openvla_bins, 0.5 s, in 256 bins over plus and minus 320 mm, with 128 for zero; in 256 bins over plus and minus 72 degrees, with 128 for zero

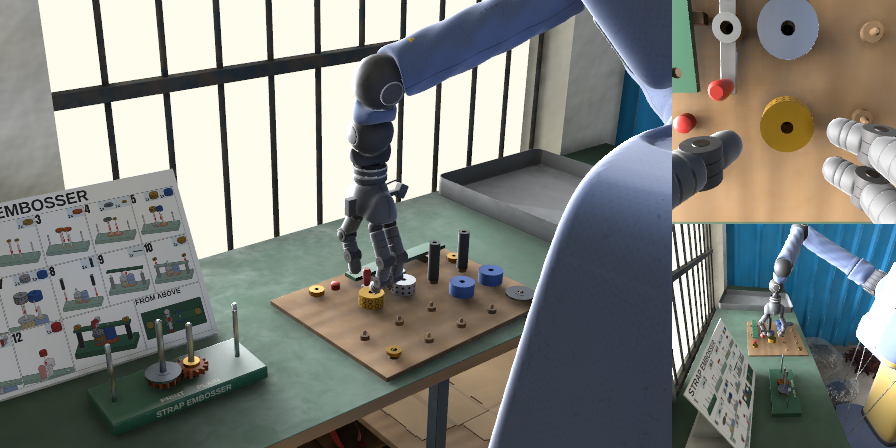R 59 87 1504, 0 92 39, 58 32 -75, 59, tips 0 -42 176, 15 40 178, -15 40 178. Camera 1581, 0 -92 -40

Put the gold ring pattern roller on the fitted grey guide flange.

129 129 129 128 128 128 93 128 129 128 128 127 128 128 127 128
